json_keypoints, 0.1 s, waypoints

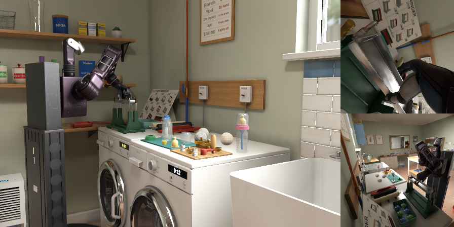R 462 32 1053, -14 -41 -90, 96 -27 -2, 50, tips 13 8 105, 20 71 105, 6 71 105, -9 36 47, -18 35 43. Base. Camera -828 -1660 1157, 71 70 -9, 70 -71 0
{"arm": {"points": [478.1, 80.9, 1161.6, 427.9, 41.1, 1054.3, 495.3, 22.3, 1052.6], "thumb": [13.3, 8.4, 104.7], "index": [20.3, 71.0, 105.4], "middle": [5.6, 71.0, 105.4], "ring": [-8.9, 36.0, 47.0], "little": [-18.4, 35.2, 42.7]}, "base": [0.0, 0.0, 0.000]}

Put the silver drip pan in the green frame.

{"arm": {"points": [474.3, 81.4, 1144.9, 434.6, 39.3, 1036.2, 488.2, 25.1, 1036.3], "thumb": [15.0, 38.9, 97.5], "index": [19.4, 54.1, 103.4], "middle": [4.9, 54.7, 101.1], "ring": [-9.1, 36.2, 47.0], "little": [-18.0, 34.8, 43.1]}, "base": [0.1, 0.0, 0.000]}
